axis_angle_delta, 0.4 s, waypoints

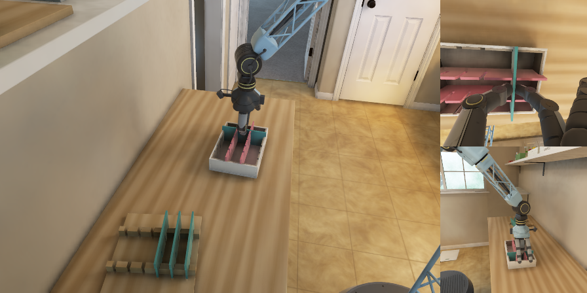R 615 -491 77, -2 -9 -100, -23 -97 9, 0, tips 0 -13 175, 30 125 157, 0 10 178, -30 126 155. Base. Camera 689 547 757, 1 -80 -60, -100 -3 2

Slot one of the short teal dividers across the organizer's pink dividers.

position: 0.0 0.0 0.0; gripper: 0.3; thumb: 0.0 -0.2 0.0; index: 0.0 0.0 0.1; middle: 0.0 0.2 -0.1; ring: 0.0 -0.6 0.4
base: 0.0 0.0 0.0
